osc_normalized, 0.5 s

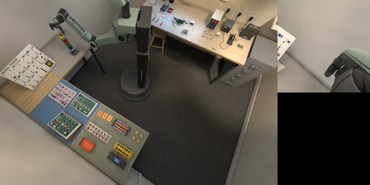R 799 -45 1122, 23 6 -97, 96 -18 22, 65, tips 20 -2 149, 19 112 150, 8 53 90, -13 48 80. Base. Camera -197 850 2076, 5 -33 -94, -99 -15 0

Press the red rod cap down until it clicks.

[0.013, 0.019, -0.079, 0.044, 0.324, -0.001, 0.36, 0.001, 0.107, 0.002, 0.001, -0.109, 0.002, 0.000, 0.000, 0.000, 0.000, 0.000, 0.000, 0.000, 0.000, 0.000]
